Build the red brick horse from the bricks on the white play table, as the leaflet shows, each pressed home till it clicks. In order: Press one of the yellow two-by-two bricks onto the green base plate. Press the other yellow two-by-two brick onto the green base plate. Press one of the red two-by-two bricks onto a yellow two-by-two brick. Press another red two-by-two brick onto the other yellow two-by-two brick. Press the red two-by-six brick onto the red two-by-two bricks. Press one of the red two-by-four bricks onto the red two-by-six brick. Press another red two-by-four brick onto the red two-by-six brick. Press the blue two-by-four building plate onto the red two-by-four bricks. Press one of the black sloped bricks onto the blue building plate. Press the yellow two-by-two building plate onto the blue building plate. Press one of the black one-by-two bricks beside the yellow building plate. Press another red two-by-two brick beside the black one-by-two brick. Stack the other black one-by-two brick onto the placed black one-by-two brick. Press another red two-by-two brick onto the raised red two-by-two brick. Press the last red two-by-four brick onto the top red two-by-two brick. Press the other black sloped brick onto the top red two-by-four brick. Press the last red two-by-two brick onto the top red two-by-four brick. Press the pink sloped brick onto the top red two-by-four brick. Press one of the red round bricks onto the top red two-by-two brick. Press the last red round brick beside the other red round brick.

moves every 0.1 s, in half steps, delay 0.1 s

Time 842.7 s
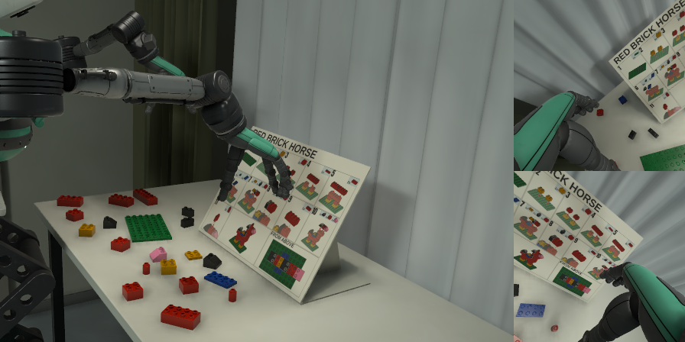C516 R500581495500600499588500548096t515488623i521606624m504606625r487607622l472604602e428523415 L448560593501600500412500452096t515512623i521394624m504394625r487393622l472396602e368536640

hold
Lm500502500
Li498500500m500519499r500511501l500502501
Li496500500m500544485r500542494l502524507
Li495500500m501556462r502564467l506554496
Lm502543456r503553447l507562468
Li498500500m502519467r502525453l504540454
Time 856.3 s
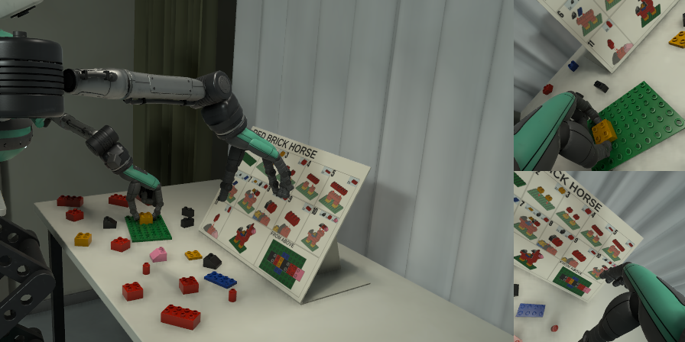C516 R500581495500600499588500548096t515488623i521606624m504606625r487607622l472604602e428524415 L434629585500600500405500468017t515475624i515431625m507455563r490457556l478458551e349572637

L500498498t500502500i500498500
L500492500t500507500i500494500m500500502r500501501l500501501
L500484500t500508500i500491500m500501505r500503503l500500503
L495474495t500507501i500494501m500500506r500502506l500501504
L487468486500504500500i500497501m500500506r500501504l501503504e504486507
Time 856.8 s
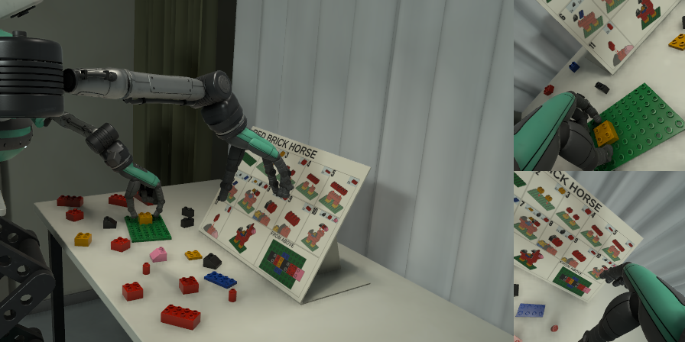C516 R500581495500600499588500548096t515488623i521606624m504606625r487607622l472604602e428524415 L434626584500600500405500468029t515483624i515423625m507456567r490460559l478459553e349571637

L476468472500522500500m500500506r500500503l501502505e494478511
L465472460500542500500m500501505r500500502l500500503
L465480458500556500500i500499500r500500502l500499503
L468488462500564500500t500498500i500501500r500500504l501500502
L471490465498566500500t501493499i501506499r500500503l501501501
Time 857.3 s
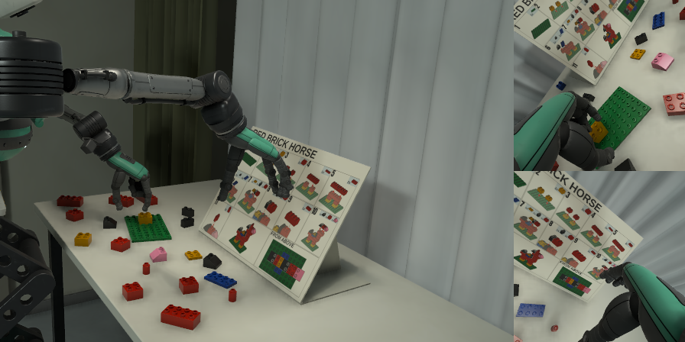C516 R500581495500600499588500548096t515488623i521606624m504606625r487607622l472604602e428524415 L426619575500600500400500507030t515484625i515422626m507457574r490460564l478460559e345565640

L471492465498566500500t500498500i500502500l501501501
L471494465498566500500r500500501
L469496466498566500500
L471496465498566500500t500501500e512474508
L471496465498566500500
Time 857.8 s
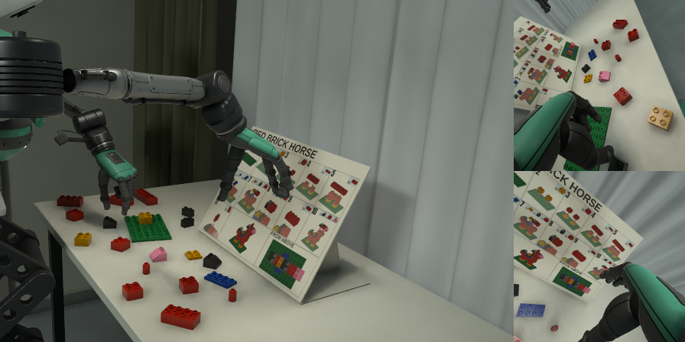C516 R500581495500600499588500548096t515488623i521606624m504606625r487607622l472604602e428524415 L419618566500600500419500559026t515482625i515424626m507457574r490460566l479461560e342560643

L471496465498566500500
L471498465500566500500
L470500463500566502500
L470502463500564502500
L470506463498558500500
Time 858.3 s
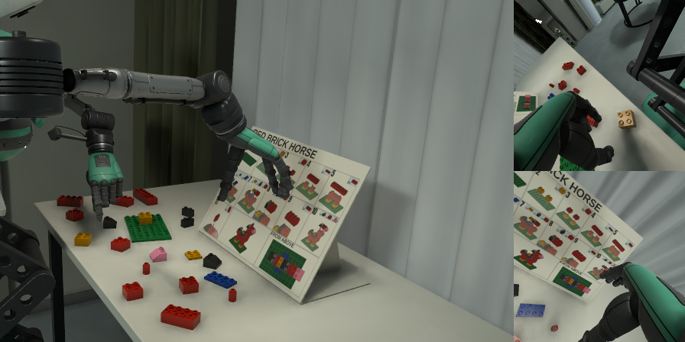C516 R500581495500600499588500548096t515488623i521606624m504606625r487607622l472604602e428524415 L410618555500600500473500596027t515482624i515424626m507457574r490460566l479461560e352557642

L471510465498548500500
L476518474500530500500
L484522483500514500500
L492514491
hold
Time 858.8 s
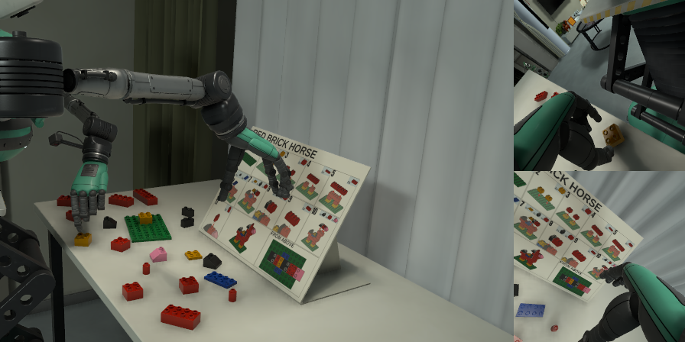C516 R500581495500600499588500548096t515488623i521606624m504606625r487607622l472604602e428524415 L405622549500600500498500600027t515482624i515424626m507457574r490460566l479461560e358561639

hold
L500516500
L500530498t500497500i500504500
L500532498t500495500i500506500
L500526500t500495500i500506500
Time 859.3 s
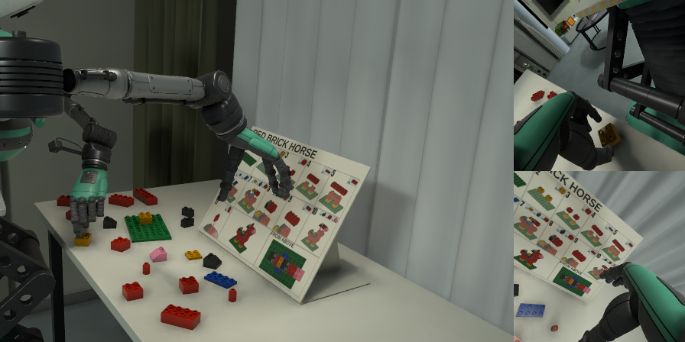C516 R500581495500600499588500548096t515488623i521606624m504606625r487607622l472604602e428524415 L405626549499600500498500600025t515481624i515426626m507457574r490460566l479461560e358562639

L500518500t500495500i500506500
L500508500t500496500i500506500
L498502500500502500500t500496500i500506500
Lt500499500i500503500
L500500500t500493499i501508498m500500499r500500499l500500499
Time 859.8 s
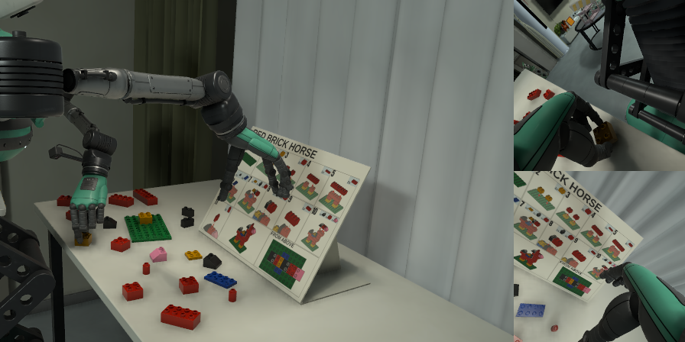C516 R500581495500600499588500548096t515488623i521606624m504606625r487607622l472604602e428524415 L405629549500600500498500600017t515476625i515433626m507457574r490460566l479461560e358564638

Lt501487497i502513496m500500497r500500497l500500497
L500498500t502484496i503516495l501500497
L505484503m500500497r500500497e505486503
L514470507500496500500t501482495i502516495m500500497r500500497l501499497
L529466512500476500500m500500497
